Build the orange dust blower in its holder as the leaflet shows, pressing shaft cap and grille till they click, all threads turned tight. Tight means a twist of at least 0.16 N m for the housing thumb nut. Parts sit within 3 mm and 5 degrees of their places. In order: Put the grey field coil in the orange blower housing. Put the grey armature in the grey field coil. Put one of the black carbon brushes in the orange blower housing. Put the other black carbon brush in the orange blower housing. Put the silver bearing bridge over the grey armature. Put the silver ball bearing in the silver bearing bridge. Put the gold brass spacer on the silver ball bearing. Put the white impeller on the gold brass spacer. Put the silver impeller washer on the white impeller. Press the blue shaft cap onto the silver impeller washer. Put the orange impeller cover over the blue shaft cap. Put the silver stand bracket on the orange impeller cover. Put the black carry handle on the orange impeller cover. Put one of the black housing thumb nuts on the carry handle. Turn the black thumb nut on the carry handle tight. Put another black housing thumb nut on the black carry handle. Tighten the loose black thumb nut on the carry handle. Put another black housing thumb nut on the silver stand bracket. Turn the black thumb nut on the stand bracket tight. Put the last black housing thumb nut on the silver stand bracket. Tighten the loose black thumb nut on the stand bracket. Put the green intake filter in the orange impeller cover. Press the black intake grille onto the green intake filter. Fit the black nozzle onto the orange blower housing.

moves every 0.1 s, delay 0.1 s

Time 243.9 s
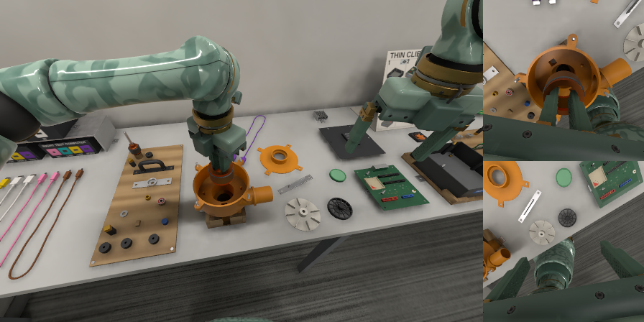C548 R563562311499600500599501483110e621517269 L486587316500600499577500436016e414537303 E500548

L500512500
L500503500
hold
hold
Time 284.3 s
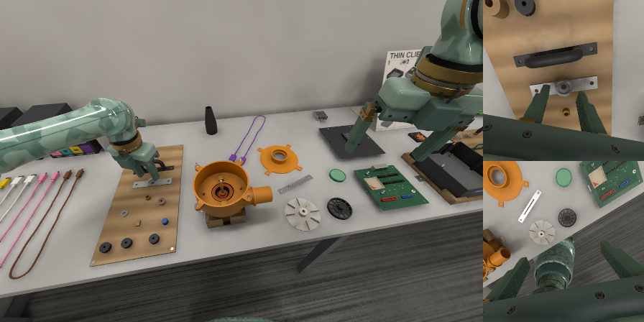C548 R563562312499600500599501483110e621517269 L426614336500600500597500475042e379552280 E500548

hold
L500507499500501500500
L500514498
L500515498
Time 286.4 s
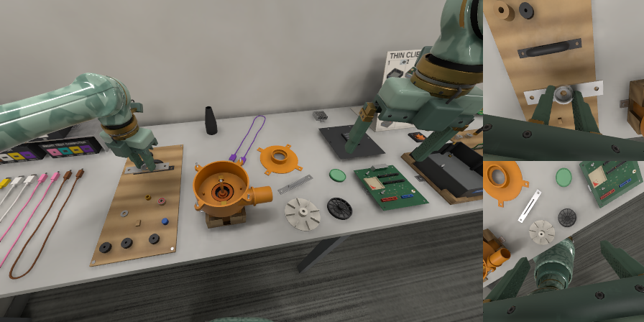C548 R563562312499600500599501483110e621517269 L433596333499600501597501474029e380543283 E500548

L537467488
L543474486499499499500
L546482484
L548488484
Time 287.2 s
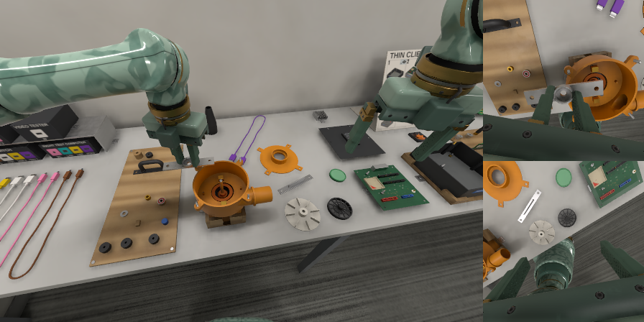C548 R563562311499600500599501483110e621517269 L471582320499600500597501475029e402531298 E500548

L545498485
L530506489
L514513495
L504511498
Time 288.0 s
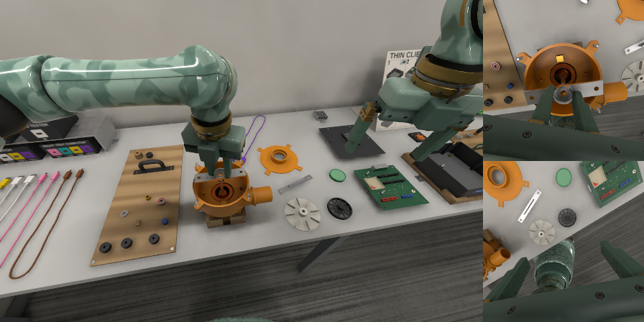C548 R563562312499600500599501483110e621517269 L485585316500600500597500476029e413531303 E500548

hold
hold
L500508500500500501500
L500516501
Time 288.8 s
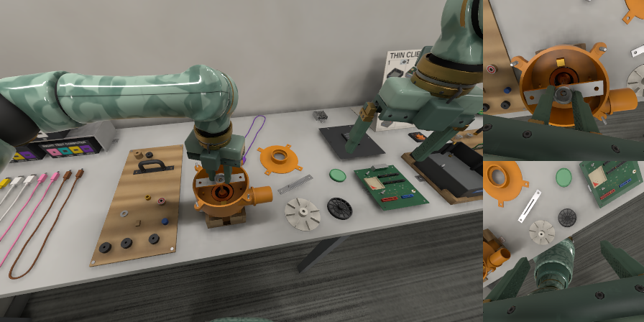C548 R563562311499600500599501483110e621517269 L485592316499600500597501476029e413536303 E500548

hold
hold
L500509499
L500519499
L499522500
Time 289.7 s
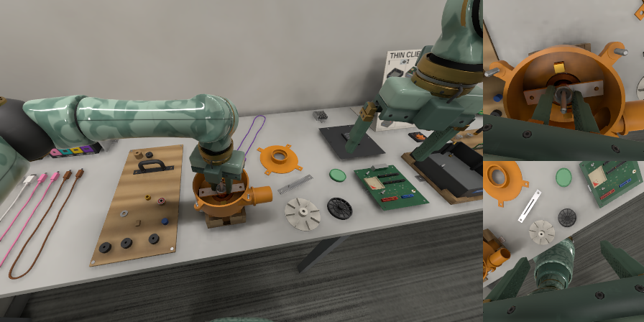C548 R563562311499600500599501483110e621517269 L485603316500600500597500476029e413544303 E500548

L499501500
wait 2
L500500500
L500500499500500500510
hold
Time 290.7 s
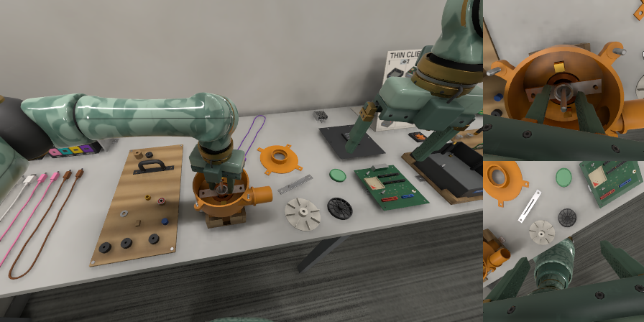C548 R563562311499600500599501483110e621517269 L484598316500600500597500476039e413539303 E500548

L490455499500501500497
L473468500500503500500
L456486502499506500500
L446497502499507500500
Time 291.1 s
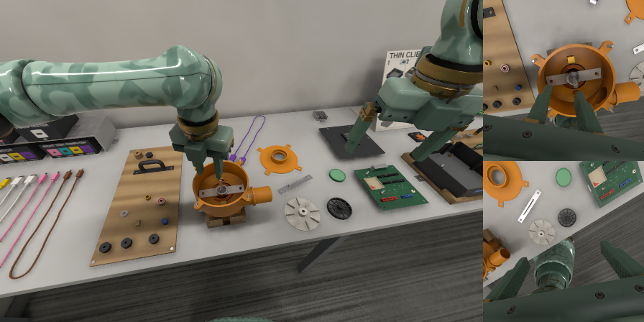C548 R563562312499600500599501483110e621517269 L473585316500600500596500472036e403532299 E500548

L444502502500507500500e455511475
L446509502500507500500e458517473
L449517502500507501500e463519472
L454528501500506501497
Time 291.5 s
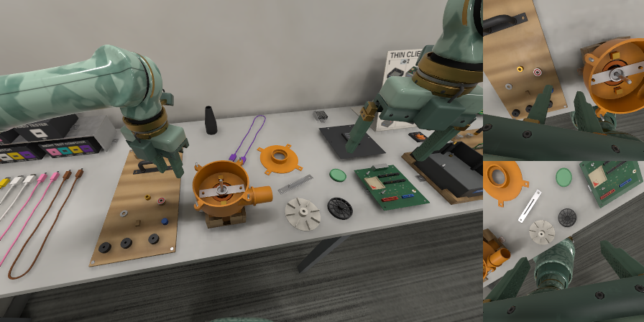C548 R563561311499600500599501483110e621517269 L451588318500600500592500462036e385538287 E500548

L462537500500504501500
L475545500
L487546501
L494539500
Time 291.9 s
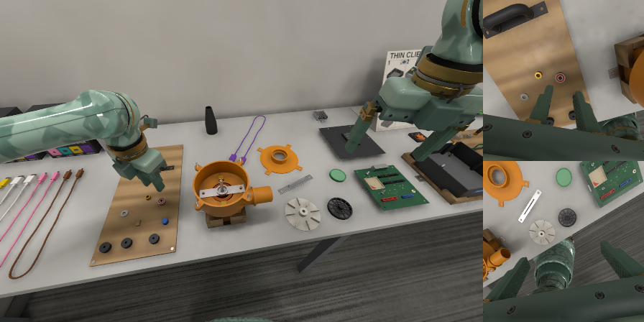C548 R563562311499600500599501483110e621517269 L439606318500600500591500458033e378549279 E500548

L498527499
L500513499
L500504499
hold
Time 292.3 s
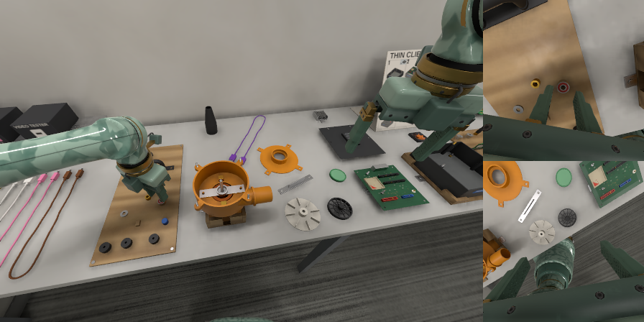C548 R563562311499600500599501483110e621517269 L439613318500600500591500458033e378553278 E500548

hold
L500506499
L499513499
L499515499
L500512499
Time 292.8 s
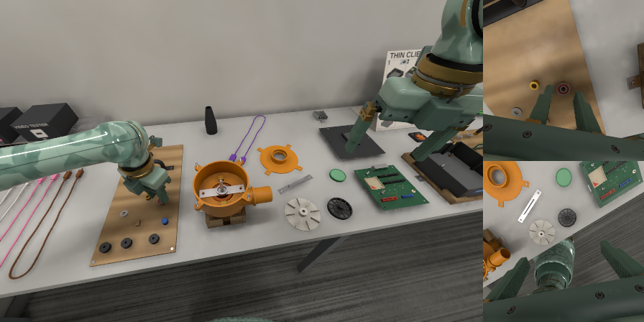C548 R563562311499600500599501483110e621517269 L439617318500600500591500459033e378555278 E500548

L500507499
hold
hold
L500499500500500501468
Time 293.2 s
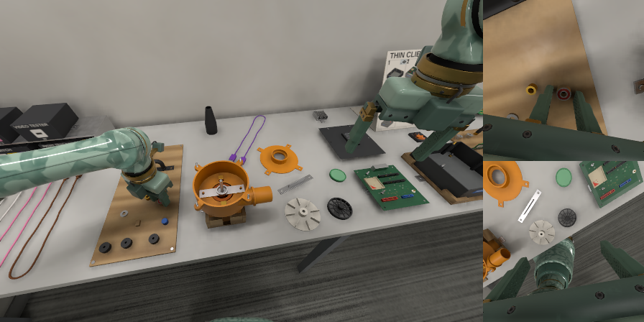C548 R563562311499600500599501483110e621517269 L439620318500600500591500458033e378556278 E500548

hold
L500500500500500500500
hold
hold
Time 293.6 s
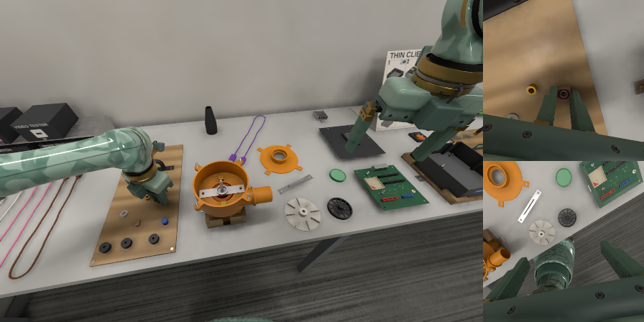C548 R563562311499600500599501483110e621517269 L439620318500600500591500458021e378556278 E500548

L500500499
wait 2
L500487500
L502472500
L507458499
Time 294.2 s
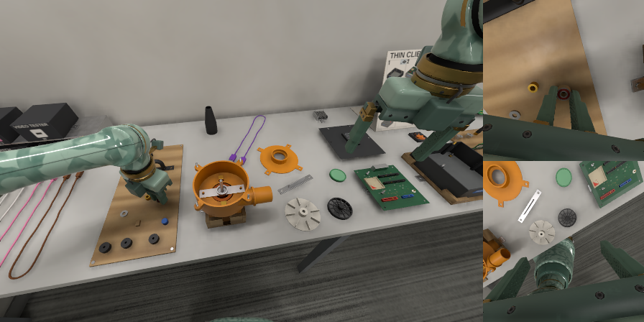C548 R563562311499600500599501483110e621517269 L439614318500600500591501458021e378553278 E500548

L514451499
L524451499499503500500
L533457499499506500500
L541465499500508500500
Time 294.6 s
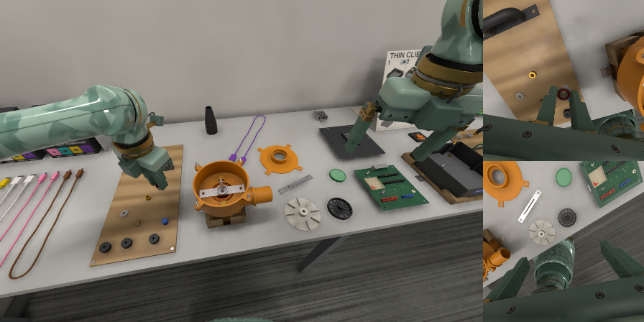C548 R563562311499600500599501483110e621517269 L448594317499600500589501455021e383542286 E500548

L548471498500509499500
L551477498500509499500
L552480498500508500500e543487526
L551482498500508500500
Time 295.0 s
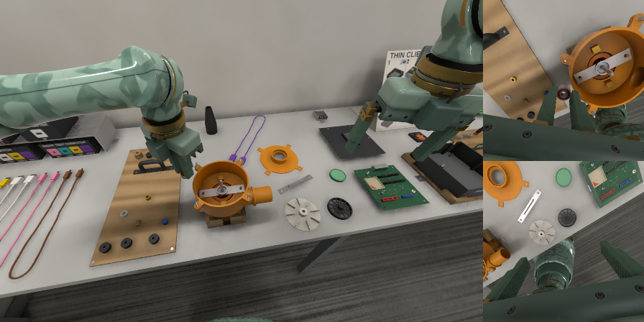C548 R563562311499600500599501483110e621517269 L469584317499600500582501443021e400534297 E500548

L548485498500508499500
L534497498501506499500
L518509498
L506510499500501500500
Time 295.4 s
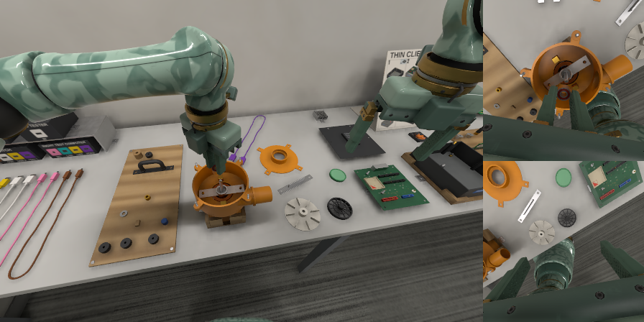C548 R563561311499600500599501483110e621517269 L484582316499600500577501437021e413532303 E500548

hold
L500500500
hold
L500501500
L499506499
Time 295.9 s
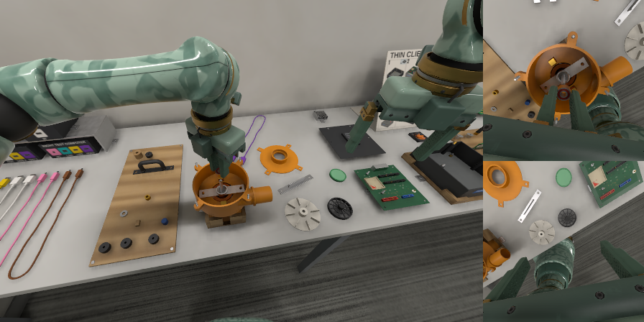C548 R563561311499600500599501483110e621517269 L485583316499600500577501436021e414533303 E500548

L499512499
L499514499
L499512499
L500509499
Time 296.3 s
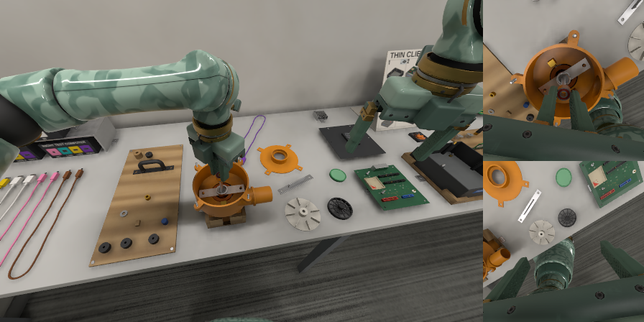C548 R563561311499600500599501483110e621517269 L485588316499600500577501436021e413537303 E500548

L500508500e500510500
L500505500
hold
hold
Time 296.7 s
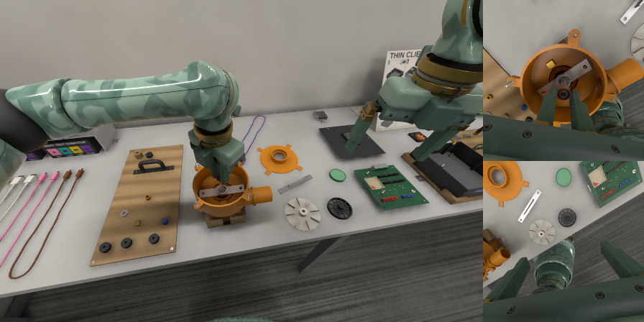C548 R563562311499600500599501483110e621517269 L485590316499600500577501436021e414539304 E500548

L499509500
L499513500
L499516499
L499519499
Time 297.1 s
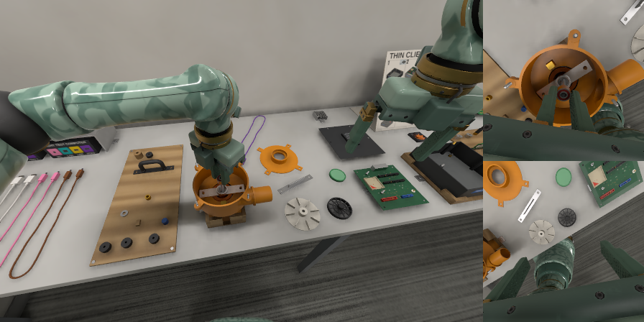C548 R563562312499600501599501483110e621517269 L485592316500600501577501436022e413541304 E500548

L499520500
L499519500
L498518499
L498519499
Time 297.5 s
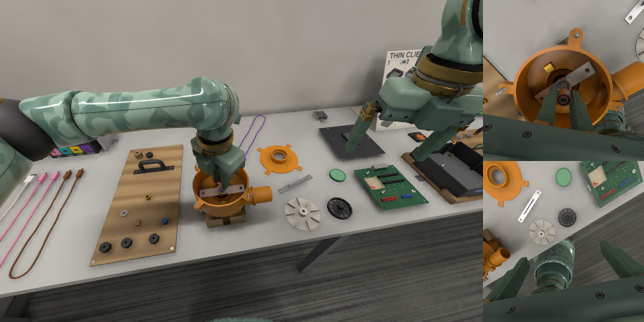C548 R563562312499600501599501483110e621517269 L485596316500600501577501436020e413543304 E500548

L498522499
L499522500
L499521500
L498520499
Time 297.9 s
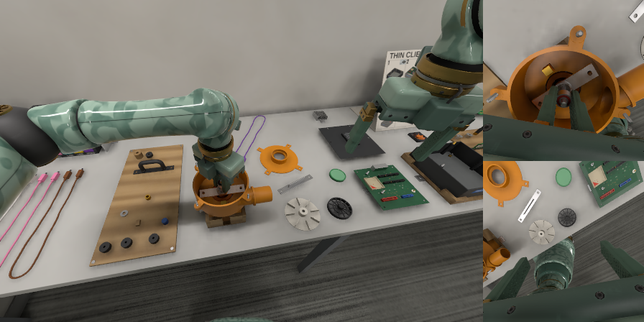C548 R563562311499600500599501483110e621517269 L485600316500600501577501436020e413547303 E500548

L498517499
hold
hold
L499506499
L500501499499500501510
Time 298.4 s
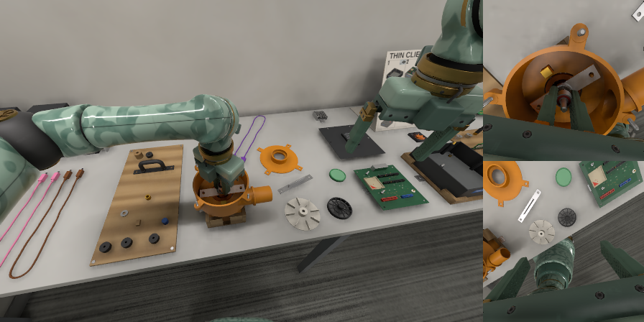C548 R563562311499600500599501483110e621517269 L485602316500600501577500436019e413547303 E500548

L500500500499500501508
hold
hold
L500498499
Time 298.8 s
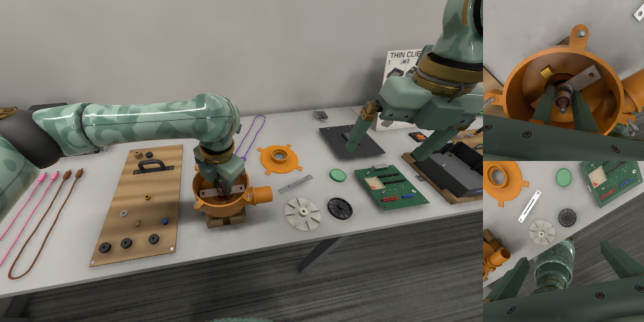C548 R563561311499600500599501483110e621517269 L485601316499600500577501436027e414547303 E500548

L500493499
L500486499e499494500
L499485499
L499487500
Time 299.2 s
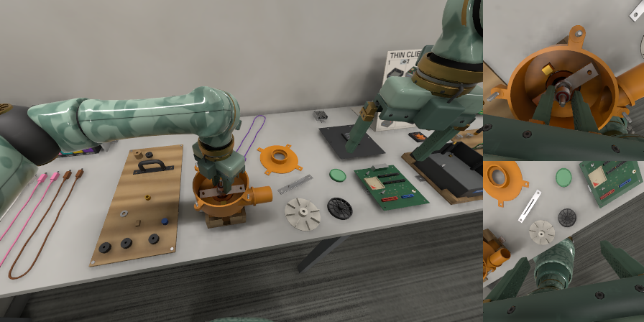C548 R563562311499600500599501483110e621517269 L485597316499600500577501436027e414545303 E500548

L500493500
hold
hold
L500499500500500500485
hold
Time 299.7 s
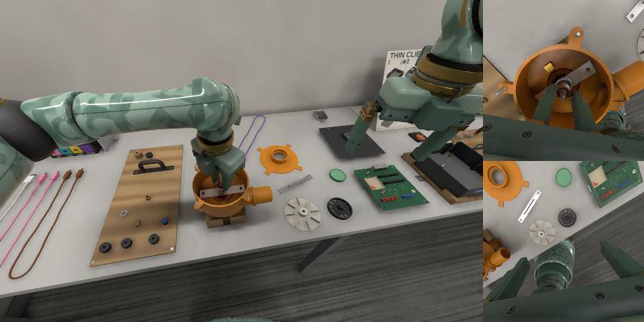C548 R563562311499600500599501483110e621517269 L485595316499600500577501436027e414543303 E500548

hold
hold
L500502499
L499507499
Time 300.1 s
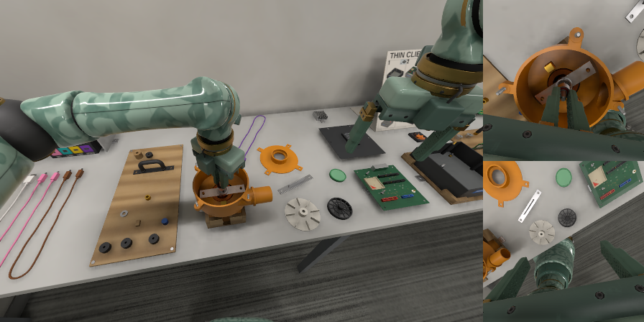C548 R563562311499600500599501483110e621517269 L485596316499600500577501436012e414543303 E500548

L499510499
L499511499
L499515499
L499519500
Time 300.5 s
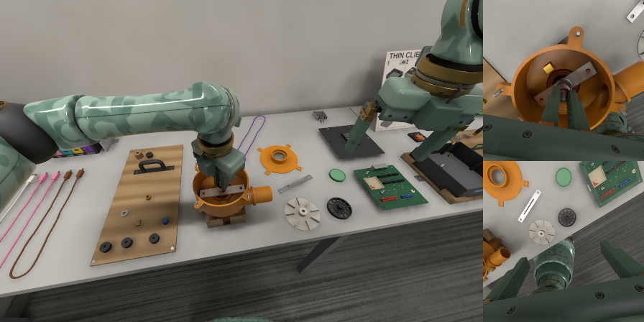C548 R563562312499600501599501483110e621517270 L485597316499600500577501436012e414545304 E500548

L499521500
L498521499
L498518499
hold
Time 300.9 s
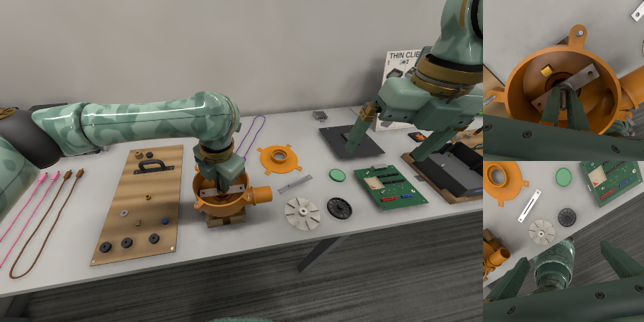C548 R563562312499600501599501483110e621517269 L485601316499600500577501436012e414547304 E500548

hold
hold
L499506500500500500500
L500499500
L500488500
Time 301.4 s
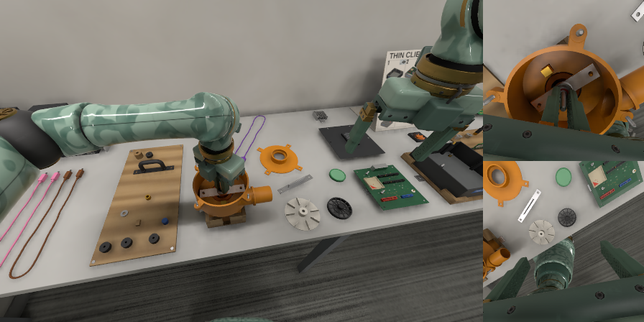C548 R563562311499600500599501483110e621517269 L485600316499600500577501436012e414547303 E500548

L499475499
L494464499
L486462501500500499503e488476496
L471477503e474489490
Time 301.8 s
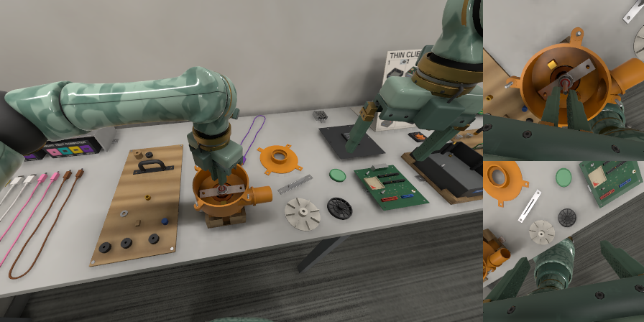C548 R563562311499600500599501483110e621517269 L482587316500600501577501436016e411537302 E500548

L457495503500500500503e463502484
L450506503e459509480
L449509504499500500503e460511477
L450510504e462511475
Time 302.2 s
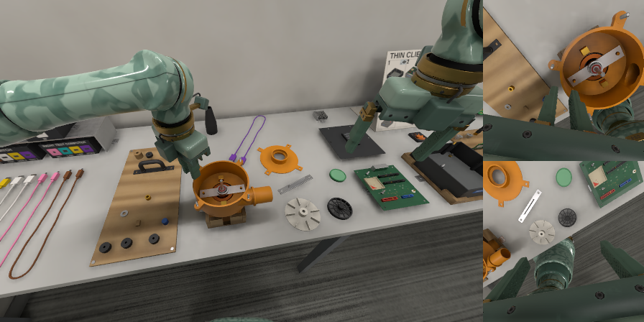C548 R563562311499600500599501483110e621517269 L462588318500600500577500436022e394540294 E500548

L451510504500500501503e466510474
L451511504500500501500
L452512504500500500503
L455520503
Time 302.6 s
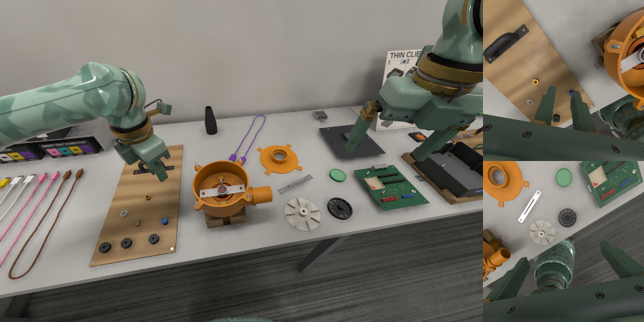C548 R563562311499600500599501483110e621517269 L441593320501600500577500436028e379544282 E500548

L460528503
L470536502500500501500
L480539501
L490534501
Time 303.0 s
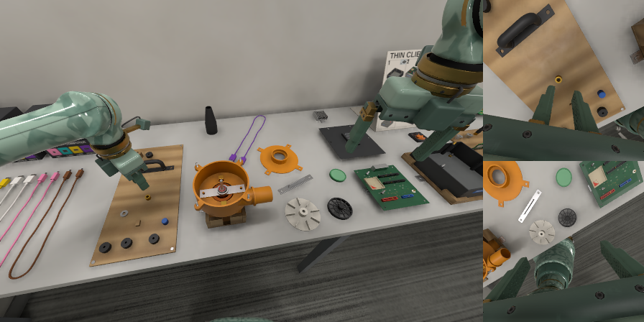C548 R563562311499600500599501483110e621517269 L428607321500600500577500436028e373552273 E500548

L497523500
L500512499
hold
hold
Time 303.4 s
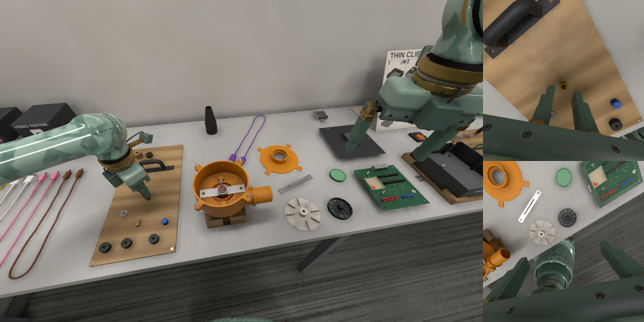C548 R563562311499600500599501483110e621517269 L427614321500600500577500436028e373555272 E500548

L500499500
L500501500
L500507500
L500514500
L500516500
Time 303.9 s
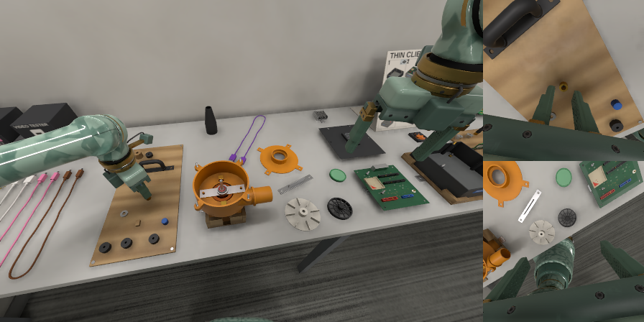C548 R563562311499600500599501483110e621517269 L427616321500600500577500436028e374556272 E500548

L500513500
L500508499
hold
hold
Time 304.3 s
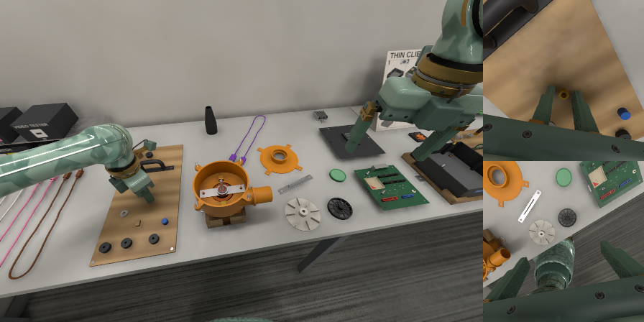C548 R563562311499600500599501483110e621517269 L427621321500600500577500436028e374558272 E500548

L500499500500500501480
hold
L500499500500500500500
hold
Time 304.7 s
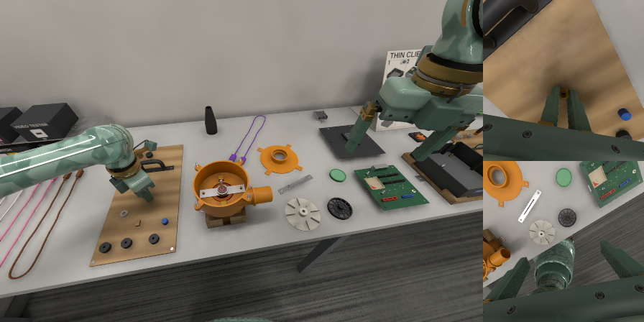C548 R563562311499600500599501483110e621517269 L427621321500600500577500436014e374558272 E500548

L500500499
hold
hold
hold
R513498500 L501487500
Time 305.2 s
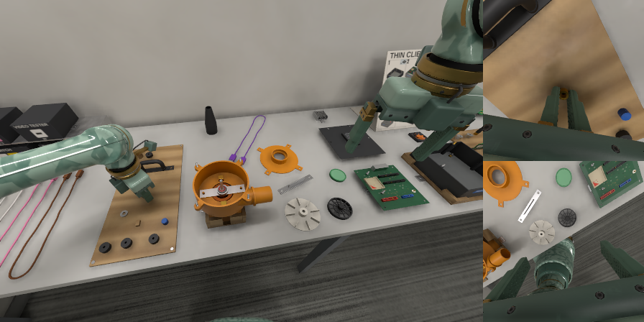C548 R563562311499600500599501483110e621517269 L427621321500600500577500436014e374558272 E500548

R528497500 L503473500
R542496499 L509461499
R550495499 L518456498
R554495499 L529460497
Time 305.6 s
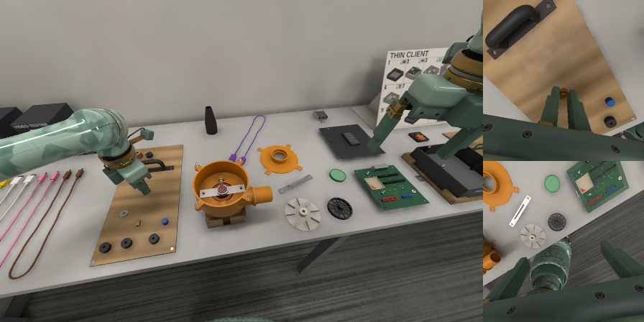C548 R579560312499600501599501483110e628521260 L431606321500600501577501436014e375551275 E500548

R555495500 L539467496
R556495500 L546473496
R555495500 L548478496
R555495500 L550480495
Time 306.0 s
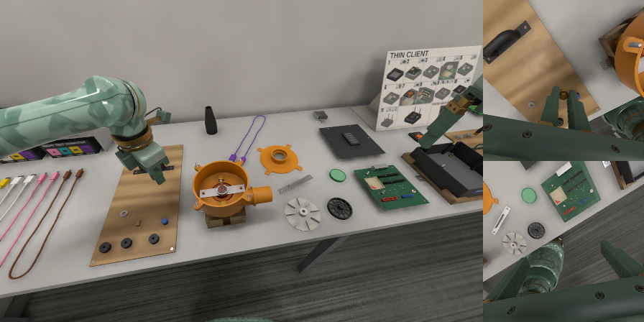C548 R603558312499600501599501483110e632527250 L449594320499600500577501436014e385544287 E500548

R551498500 L550480495500500499500
R535506499 L549480495
R518513499 L548480495e538486522
R507510500 L547481496
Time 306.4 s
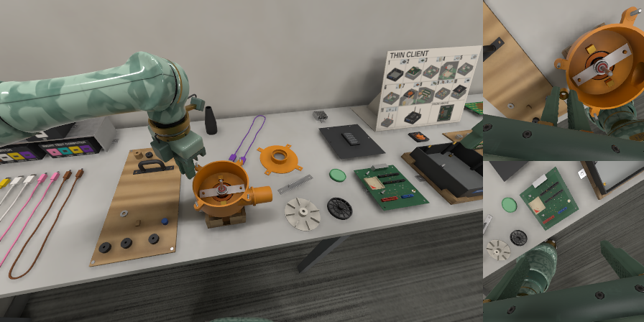C548 R619561312499600501599501483110e634531245 L470586317499600500577501436014e401537298 E500548

R502504500 L544484496
R500500500500500500500 L531497497
L517509498
L506509499
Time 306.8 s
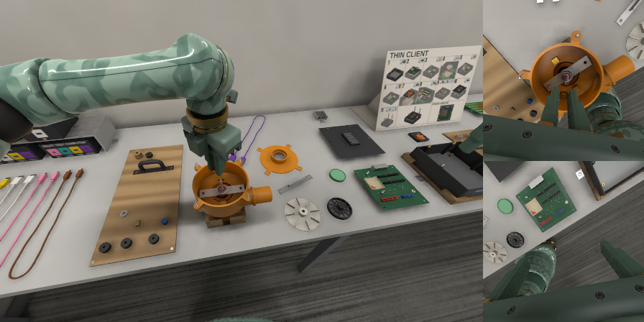C548 R619562312499600500599501483110e634531245 L484584316499600500577501436014e413534303 E500548

hold
hold
hold
hold
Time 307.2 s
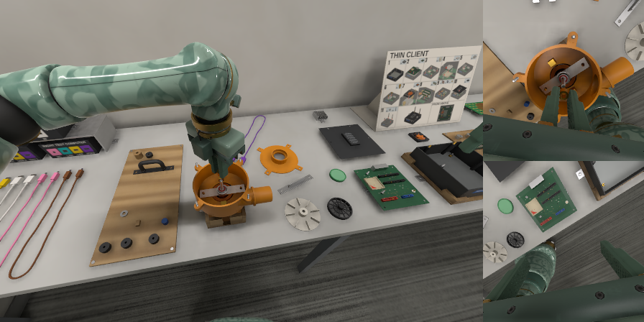C548 R619562312499600501599501483110e634531245 L485585316500600500577500436014e413535303 E500548

L499500500
hold
L499500500
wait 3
L500506498
L500512498
L499513498
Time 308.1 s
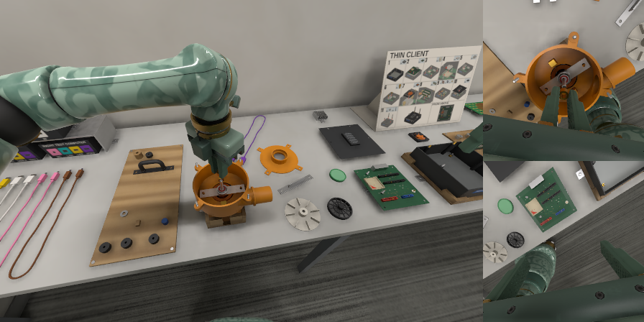C548 R619562312499600501599501483110e634531245 L485587316500600500577500436014e413537303 E500548

L499512499
L500510499
L500507500
L500504499
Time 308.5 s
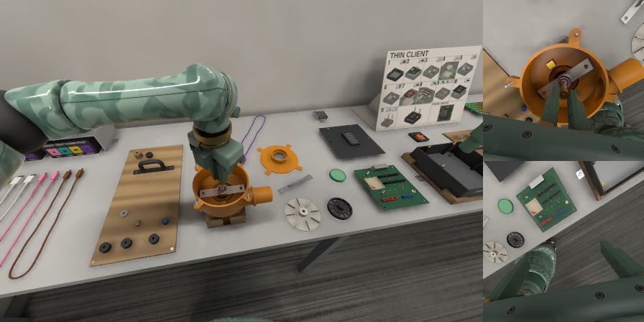C548 R619562312499600501599501483110e634531245 L485591316500600500577500436014e413540303 E500548

hold
hold
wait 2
L499506500e500509500
L499513500
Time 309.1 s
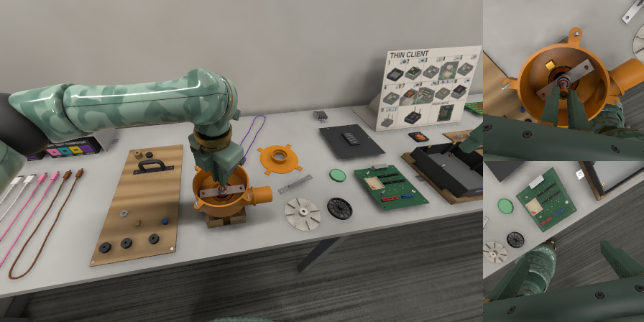C548 R619562312499600501599501483110e634531245 L485592316500600500577500436014e413542303 E500548

L500514500
L500512500
L500510499
L499508499
